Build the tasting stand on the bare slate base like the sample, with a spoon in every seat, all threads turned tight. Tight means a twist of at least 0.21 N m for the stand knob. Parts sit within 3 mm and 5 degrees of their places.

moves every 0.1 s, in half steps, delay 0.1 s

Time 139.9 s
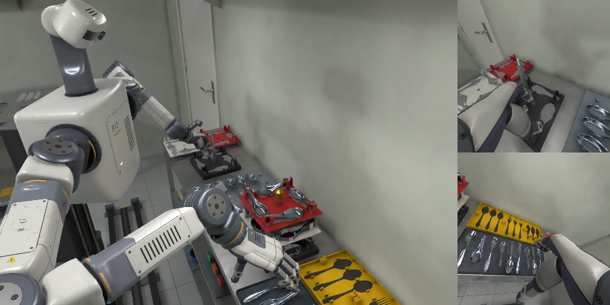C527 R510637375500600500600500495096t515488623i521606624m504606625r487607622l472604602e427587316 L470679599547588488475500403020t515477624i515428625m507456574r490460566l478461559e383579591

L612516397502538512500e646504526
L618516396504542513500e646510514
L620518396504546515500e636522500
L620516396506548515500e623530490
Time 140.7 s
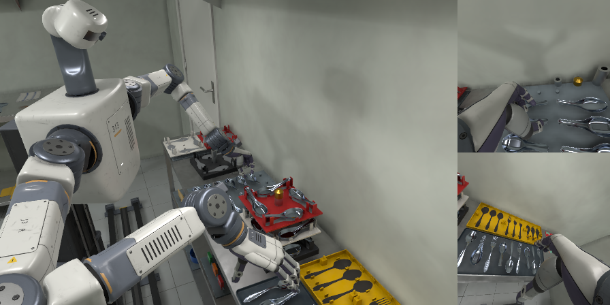C527 R510637375500600500600500495096t515488623i521606624m504606625r487607622l472604602e427587316 L514686558519595475427497432020t515477624i515428625m507456574r490460566l478461559e434585592

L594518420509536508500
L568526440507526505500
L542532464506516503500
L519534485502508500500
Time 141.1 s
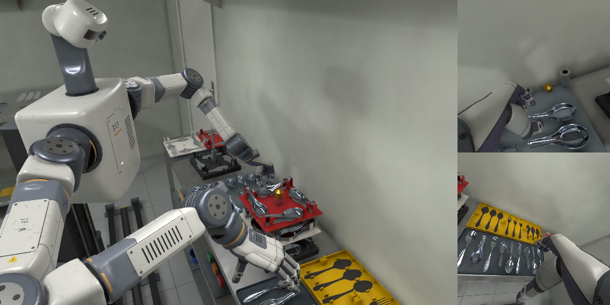C527 R510637375500600500600500495096t515488623i521606624m504606625r487607622l472604602e427586316 L530690543509597477413496450020t515477624i515428625m507456574r490460566l478461559e454589583

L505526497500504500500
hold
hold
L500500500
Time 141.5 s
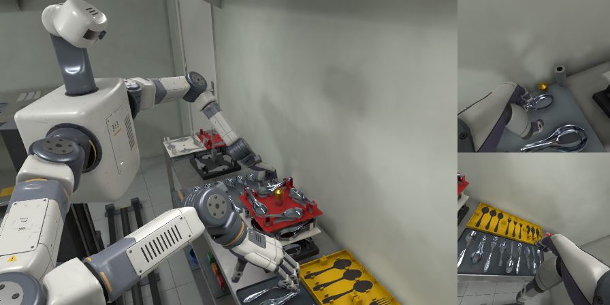C527 R510637375500600500600500495096t515488623i521606624m504606625r487607622l472604602e427586316 L532695542508597477412496453020t515477624i515428625m507456574r490460566l478461559e458592580

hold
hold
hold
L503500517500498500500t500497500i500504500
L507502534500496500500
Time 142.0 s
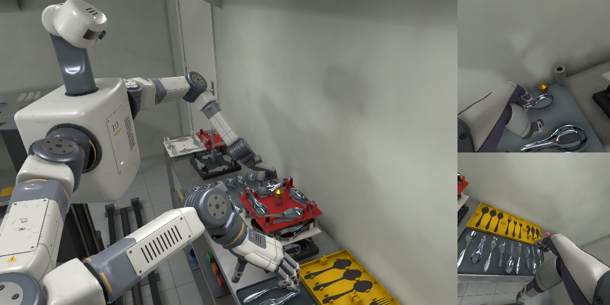C527 R510637375500600500600500495096t515488623i521606624m504606625r487607622l472604602e427586316 L532695542508597477412496453020t515477624i515428625m507456574r490460566l478461559e458592580

L511502555500494500500i500504500
L512502563500492500500t500498500e493490507
L513500557
L509500542500496500500i500503499
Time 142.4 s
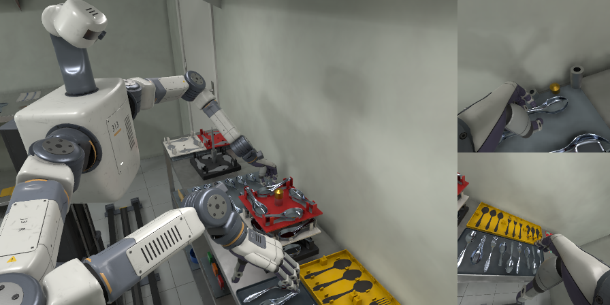C527 R510637375500600500600500495096t515488623i521606624m504606625r487607622l472604602e427586316 L534695552509597478414496449015t516474624i515432625m507456574r490460566l478461559e456591581

L504500523i499500500
L501500508500498500500t500498500i500503500
L500500500t500494499i501506499m500500497r500500497l501500498
Lt499502500i500499500m500500501r500500501l501500500
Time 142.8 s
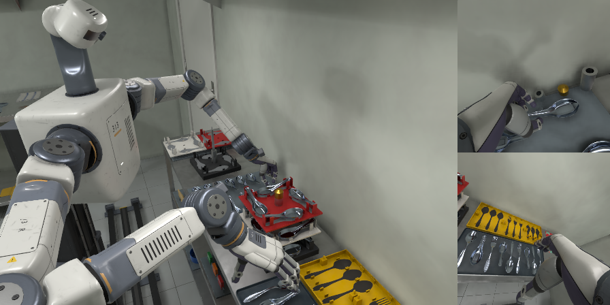C527 R510637375500600500600500495096t515488623i521606624m504606625r487607622l472604602e427587316 L535695556509597478415496448013t516473624i515434625m507456574r490460566l478461559e456590582

Lt499502501r500500501
hold
Ll500500501
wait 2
L500512500500498500500
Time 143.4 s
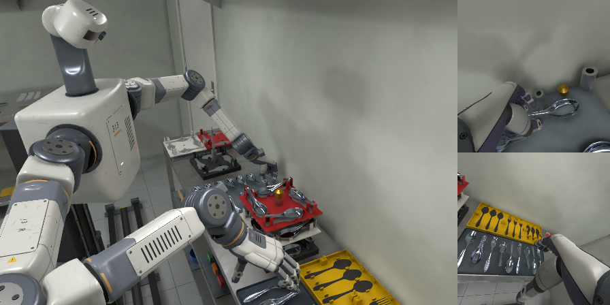C527 R510637375500600500600500495096t515488623i521606624m504606625r487607622l472604602e427587316 L535695556509597478415496448015t515474625i515433625m507456575r490460566l479461560e456590582

L498524498
L498530498500498498500
L500524500
L500516500
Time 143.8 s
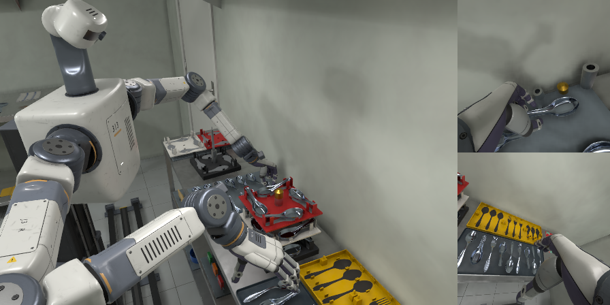C527 R510637375500600500600500495096t515488623i521606624m504606625r487607622l472604602e427587316 L535699556509597478415496447015t515474625i515433625m507456575r490460566l479461560e457593581

L500510500
hold
hold
hold
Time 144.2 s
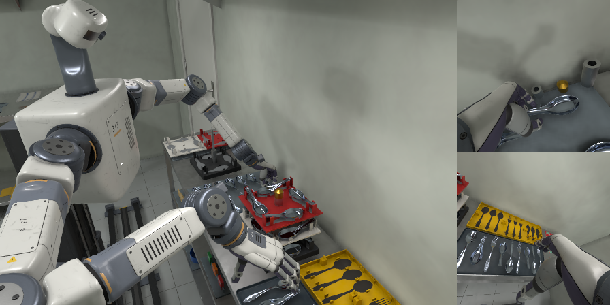C527 R510637375500600500600500495096t515488623i521606624m504606625r487607622l472604602e427587316 L535701556510597478416497447015t515474625i515433625m507456575r490460566l479461560e457595580

Lt500494500i500503501
hold
Lt500494500i500505500
Lt500495500i500502500
Lt500495500i500502499
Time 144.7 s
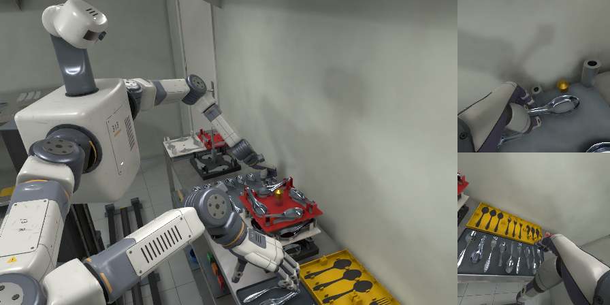C527 R510637375500600500600500495096t515488623i521606624m504606625r487607622l472604602e427587316 L535701556510597478416497447007t515467625i515435626m507456575r490460566l479461560e457595580

Lt500495500
Lt500495500
Lt500495500
Lt500495500i500501500
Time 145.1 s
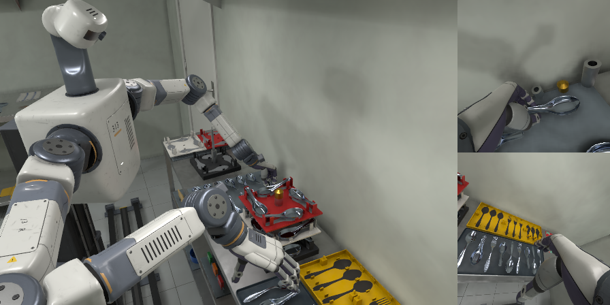C527 R510637375500600500600500495096t515488623i521606624m504606625r487607622l472604602e427587316 L535701556510597478416497447002t515462625i515435626m507456575r490460566l479461560e457595580

Lt500498499i500503499
Lt501497498i501506499m500500497r500500498l500500498
Lr500500497
Lt500498499i501505499m500500497l500500497
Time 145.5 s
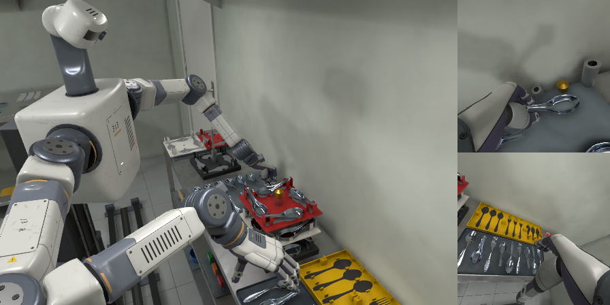C527 R510637375500600500600500495096t515488623i521606624m504606625r487607622l472604602e427587316 L535701556510597478416497447000t515459624i515435626m507456573r490460565l479461559e457595580

Lm500500497r500500497
Lm500500497l500499498
Lt500499500i501505499m500500497r500499498l500499498
Lt500498499i501506498r500499498
Lm500500498l500500498
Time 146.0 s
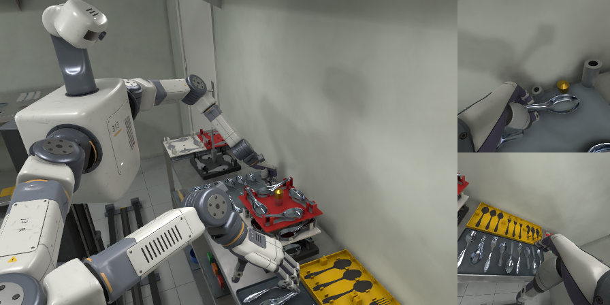C527 R510637375500600500600500495096t515488623i521606624m504606625r487607622l472604602e427587316 L535701556510597478416497446000t515458623i515436626m507456569r490460562l478460556e457595580

L493500491r500499498
L488500488i500502500
L484500483t500501501i500500501
L483500483l501500501
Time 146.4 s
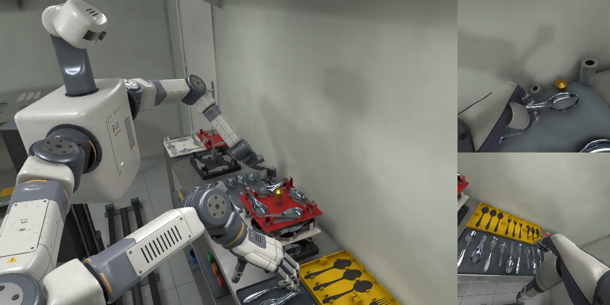C527 R510637375500600500600500495096t515488623i521606624m504606625r487607622l472604602e427587316 L533701555510597478416497447000t515456622i516440624m507456567r490458559l478460554e456595581

L483500481r500500501
L484500485t500499500i500501500m499500501
L491500490t500499501i500503501m499501507r500502507l500501505
hold
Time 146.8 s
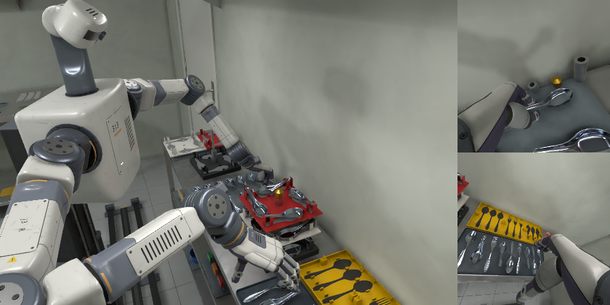C527 R510637375500600500600500495096t515488623i521606624m504606625r487607622l472604602e427587316 L531701552510597478416497447000t515457623i516440625m507456567r490458560l479460555e455595581

hold
Lt500497498i500504498m500499501r499500500
Lt501495498m500500497r500500497l500499498
Lt501493498i501506498l501500497
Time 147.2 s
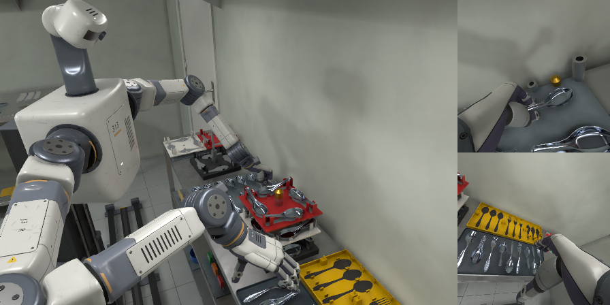C527 R510637375500600500600500495096t515488623i521606624m504606625r487607622l472604602e427587316 L530701551510597478416497447000t515458625i516441626m506457574r490460566l479461559e455595581

Lm500500497r500500497l501500497
Lm500500497r500500497l500500498
Lm500500497l500499498
Lm500500497r500499498
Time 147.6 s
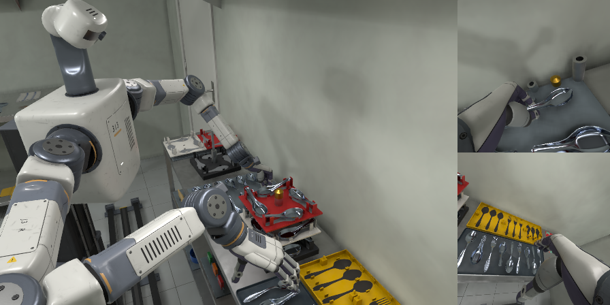C527 R510637375500600500600500495096t515488623i521606624m504606625r487607622l472604602e427587316 L530701551510597478416497447000t515456624i516443625m506456570r490460562l479461556e455595581

hold
Lr500499499l500500499
Lr500499499
Lm500500499
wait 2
L498502498500504500500
L496506497500510500500e504496499
